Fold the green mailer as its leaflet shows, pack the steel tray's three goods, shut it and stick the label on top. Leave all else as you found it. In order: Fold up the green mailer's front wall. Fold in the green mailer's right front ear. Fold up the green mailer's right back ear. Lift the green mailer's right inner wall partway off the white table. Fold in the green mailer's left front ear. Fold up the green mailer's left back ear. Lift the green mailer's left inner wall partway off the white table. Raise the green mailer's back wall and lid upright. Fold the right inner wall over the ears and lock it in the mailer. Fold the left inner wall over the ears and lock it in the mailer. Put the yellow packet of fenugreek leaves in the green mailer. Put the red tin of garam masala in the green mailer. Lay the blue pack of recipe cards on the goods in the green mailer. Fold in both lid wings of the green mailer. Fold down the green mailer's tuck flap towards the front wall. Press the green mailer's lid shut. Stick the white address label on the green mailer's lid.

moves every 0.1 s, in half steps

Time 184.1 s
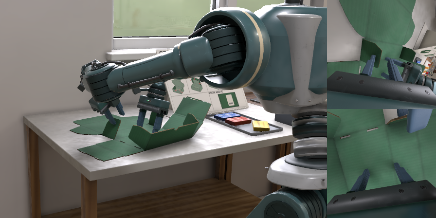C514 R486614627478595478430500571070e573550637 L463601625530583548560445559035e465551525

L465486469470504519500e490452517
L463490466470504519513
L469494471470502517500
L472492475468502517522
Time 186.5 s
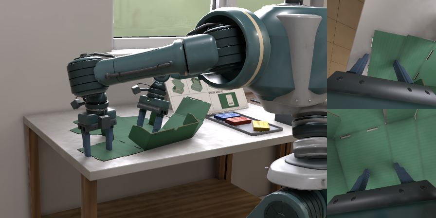C514 R486614627478595478430500571070e573550637 L454616579503600504571495570070e458544504

L511502515
L505502509
hold
L505498509
L505494509
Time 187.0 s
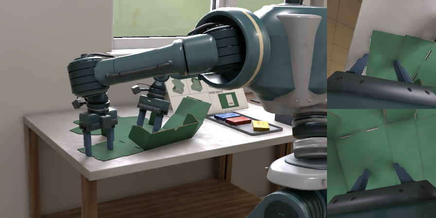C514 R486614627478595479430500571070e573550637 L454616580503600503571496571071e458544505

L505486509
L507478511502502496500
L509468513505502494500
L513464515509502491500
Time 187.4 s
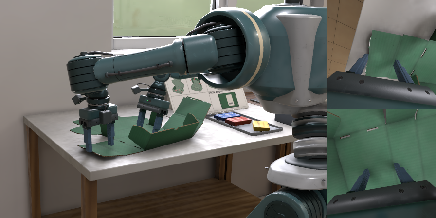C514 R486614627478595479430500571070e573550637 L454612580504600504571494570072e457543504

L516460518513502487500
L518460520515502485500e495484486
L522462524515500485500
L520470522515500485500
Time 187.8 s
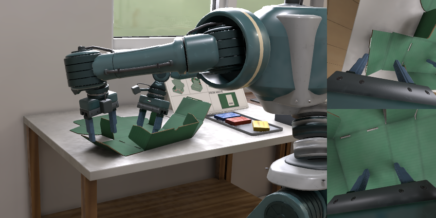C514 R486614627478595479430500571070e573550637 L457603583512599513570483569071e457540502

L502496504511502489500
L481528484
L474552478
L476560480500500498500
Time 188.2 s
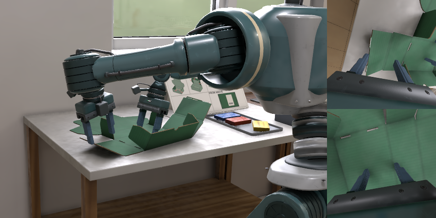C514 R486614627478595478430500571070e573550637 L455607581516597517570476568070e457542498

L485550489
L494532497502500498500
L503512506507500493500
L505496509513500485500
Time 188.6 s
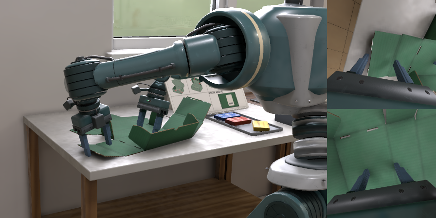C514 R486614627478595478430500571070e573550637 L454614579519596519569473567070e458545497

L507488509518500482500
L507482509520500478500
L507470511522500476500
L511456513522500478500
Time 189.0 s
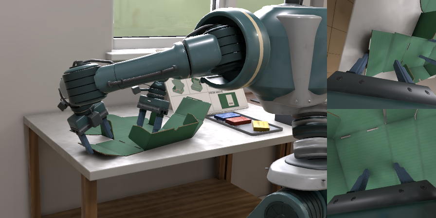C514 R486614627478595479430500571070e573550637 L455609581533589533563454562070e458547492

L518434520516500483500
L527418529509502491500e494476501
L537418540505502494500e493472515
L544426546502500498495e494478524
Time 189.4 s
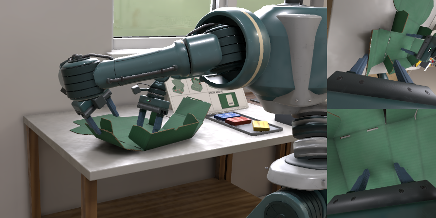C514 R486614627478595478430500571070e573550637 L461593586540582540559443558070e457543492

L551436553500500500500e495482538
L557450559498500502493e495482552
L559468560496500504500
L557480559493500505500
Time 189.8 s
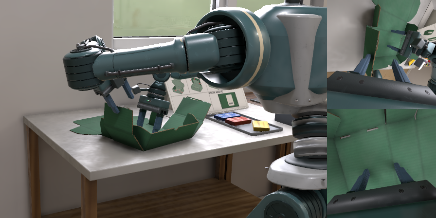C514 R486614627478595478430500571070e573550637 L473581598538584539560445559060e457539502

L553492557493500505500
L546500550493500505500
L527502531
hold
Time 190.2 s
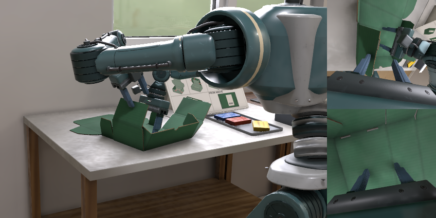C514 R486614627478595478430500571070e573550637 L483580608535587535562451561060e458538514

hold
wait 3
L500504502
hold
hold
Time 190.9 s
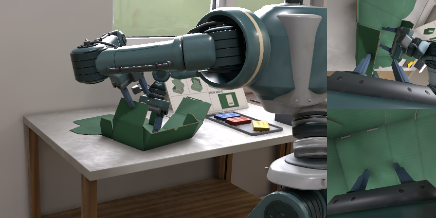C514 R486614627478595478430500571070e573550637 L483580608535587535562450561060e458538514

hold
R502522496 L474500478498500502500
R505522494 L448496453493500505510
L437490442489500511500e490472459
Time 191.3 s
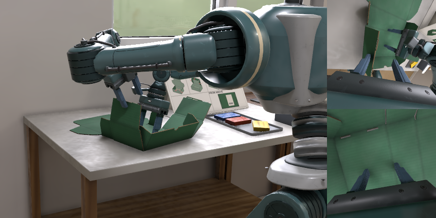C514 R486614627478595479430499571070e573550637 L476579601533589532563454562065e457537509

L441490446487502515519
L451494467486518521500
L463502493490536525513
L477508514494552526500
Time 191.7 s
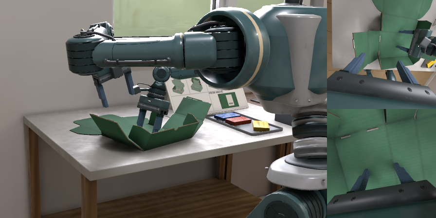C514 R486614627478595478430499571070e573550637 L466578596522595520580471552091e456532508

L482514520496560524516
L484518525498564524500
R505520494 L483520529500564522510
R502506496 L483524533498564520500
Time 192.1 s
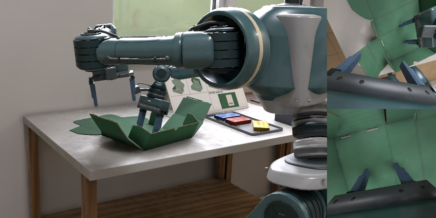C514 R486614627478595478430500571070e573550637 L463582601513599511599486508110e458531519

R501492494500502500506 L483528537497566516500e519498554
R504482474 L482532541495566512500e524498563
R508478455500500500509 L484536543495568510500e530506569
R507490446 L484540543495568508500e534508565
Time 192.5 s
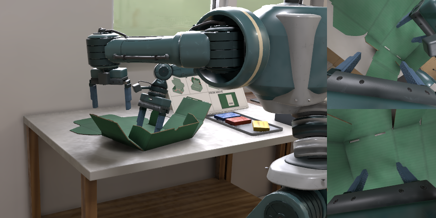C514 R487610620478595479430499571080e574549638 L460589610508600502591493459110e464532532

R500502452 L482544541495566508500
R499514468498500500500 L485546533495554508500
R499522484 L492550523495540506500
R500528496 L495552514498522502500
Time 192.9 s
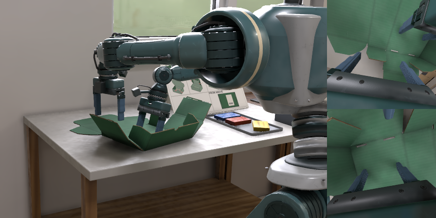C514 R487614615478595478430500571080e574550637 L457599616504600496571494430110e472535545

R500528500 L499554506500508500500
R500526500 L500556500
L502554498
L500534500
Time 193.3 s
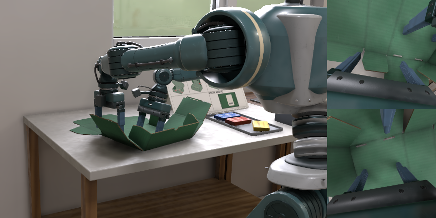C514 R487614615477595478430500571080e574551637 L458610616504600496570495429110e475541547

hold
hold
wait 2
L505502494
L513498487
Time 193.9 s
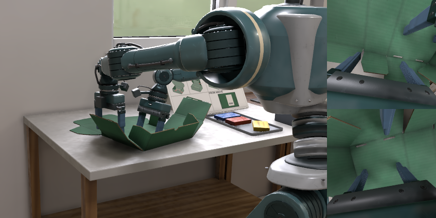C514 R487614615477595478430500571080e573551637 L458610616503600496570495429110e474542546

L513486485496500496500
L515474485491500491500
L520470484487500489500
L522472480487500489500
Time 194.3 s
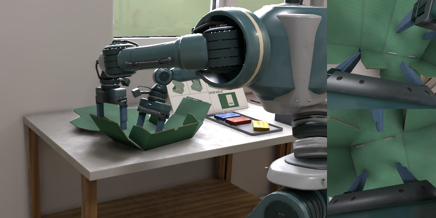C514 R487614615478595478430500571080e573551637 L460604613506600493570491429110e472539544

L524476476489500489500
L527480472491500489500e485488487
L529486471e482490480
L531490471e482496476
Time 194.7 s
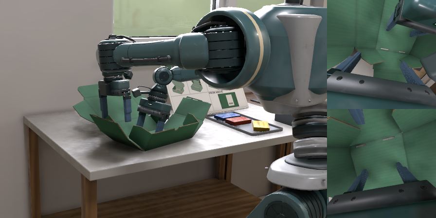C514 R487614615478595478430500571080e573551637 L464598609510599490570486430110e469536540

L531494469494502495500e482496472
L531498467
L531502469
L529506469496500498495
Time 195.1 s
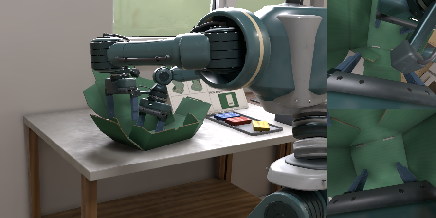C514 R487614615478595478430500571080e573551637 L470595603510599490570486430110e465535534

L527510468500502500500
L523514470504504500489
L512516483510504501500
L504518496516502499487
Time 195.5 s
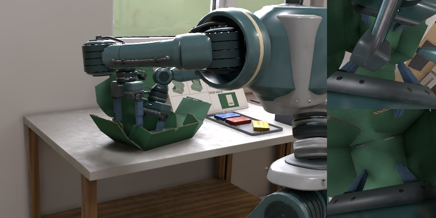C514 R487614615478595478430500571080e573551637 L475597598507600494568491428095e461536526

L500516504516500497500
L497516508515496493485
L495518510515496491500
L497520510517496494500
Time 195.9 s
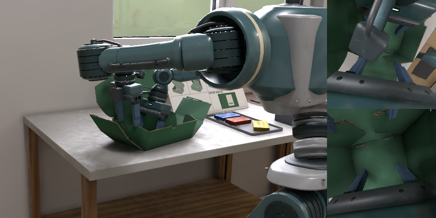C514 R487614615477595478430500571080e573551637 L474598599510599507569498428071e460538520

L497518506510496497500
hold
L502518500
L502518500498500498500
hold
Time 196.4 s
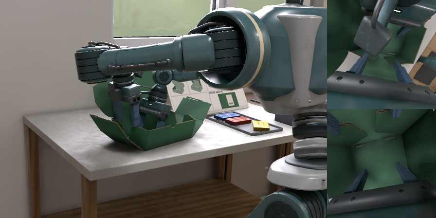C514 R487614614477595478430500571080e573551637 L474598600511599513570501429071e459539518

hold
R504480504
R509436509500504498496e512464521
R518404522496512500500e527450535
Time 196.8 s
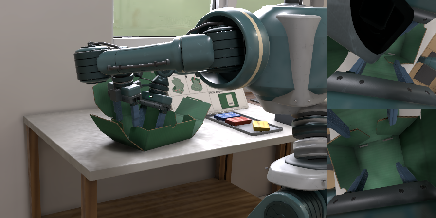C514 R489605616478595479431500572076e575548639 L474598600511598513570501429071e459539518

R533406535492522497491e543456538
R548420551488532495500e557466539
R557430559485538493493e567470538
R561438562483542492500e571474535
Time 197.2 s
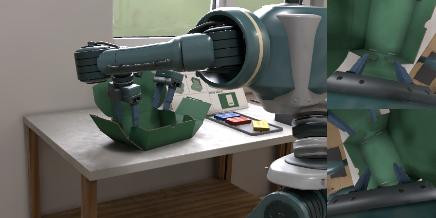C514 R500587627475594476451510587063e586540647 L474598600511598513570502429071e459539518

R563442562485544493494
R566458566485542493500
R572474573483542490495
R573496575483540490500
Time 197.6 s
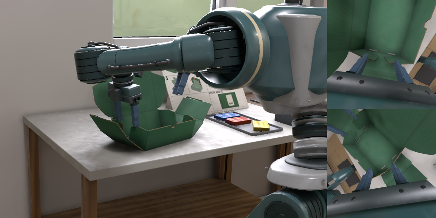C514 R515579642472592473482523596052e603536653 L474598600511598513570502429071e459539518

R575510575483540490495
R576518573483540490500e570498504
R575520575483538490495
R573520575483538490500
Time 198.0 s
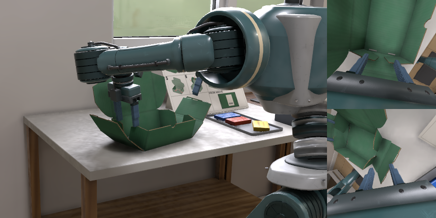C514 R531582658470590469512536593042e619537654 L474598600511598513570502429071e459539518

R572526571483540490500
R559544558479544490500
R542564542475548490500
R520576522473548489500
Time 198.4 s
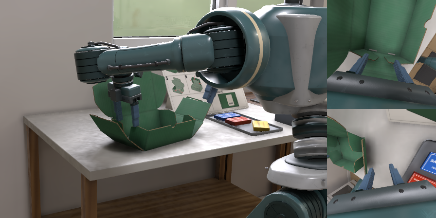C514 R543593669465587465545548575042e628540652 L474598600511598513571502429071e459539518

R502580504473546489500
R476562478480530494500e486522497
R461540462490514497500
R469520471
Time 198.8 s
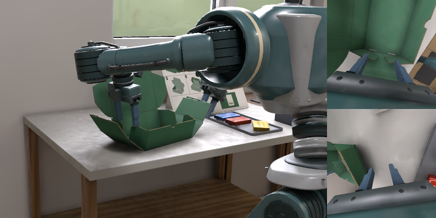C514 R538604664461584461559555559042e626545651 L474598600511598513571502429071e459539518

R489508491500502500500
hold
hold
R483484486502498498504
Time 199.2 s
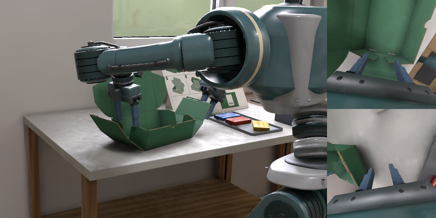C514 R537604664461584462560555558042e625545651 L474598600511598513571502429071e459539518

R469470471502498498510
R461464464504498498500
R461466468506500499513
R454466474512504499500
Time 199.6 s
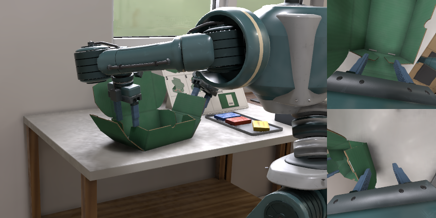C514 R529596656462586465560551561064e622543652 L474598600511598513571502429071e459539518

R452470475518508502506 L502518498498500498491
R460476480518508502500 L502520498
R469484485514506501500 L504524500496500498483
R471488485512504501500e488486503 L504524500
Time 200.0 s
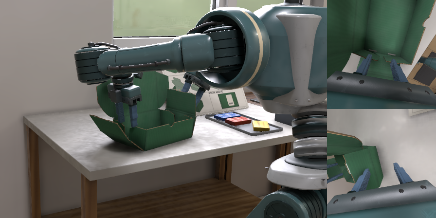C514 R521592652460589478563544564066e618541653 L474599600511598513571501429051e459539518

R471488485512504503504e486488503 L504524502496500498488
R471488485512506503500e484488503 L504526502
R475490488510504501500 L504524502
R483494492506502501500
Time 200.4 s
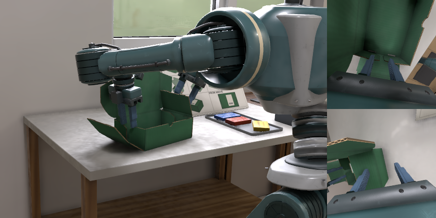C514 R516589649458590487565539565070e615538654 L475600601511599513571501429039e460540519

hold
hold
hold
R490498499512502503500 L500520500496502496500
R480496498526506504500
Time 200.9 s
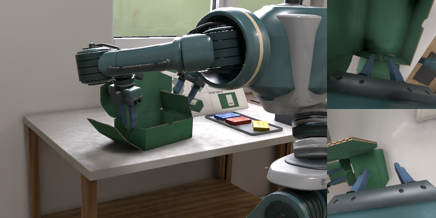C514 R515588649457590491565538566070e614537654 L475600601512598512571500429039e460540519

R476496494530506505500 L500520500496500498500
R477498492530506503500
R475500490530504501500
R473504487530504499500
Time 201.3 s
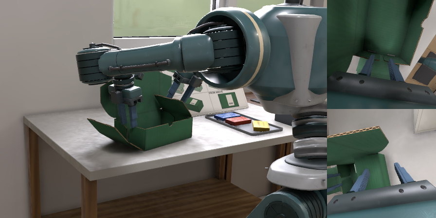C514 R510588647455588514567523571070e609536654 L475600601512599512571500429039e460540519

R473510487528504499500
R473516487530504499500
R475526486528502497500
R479534484525500494500
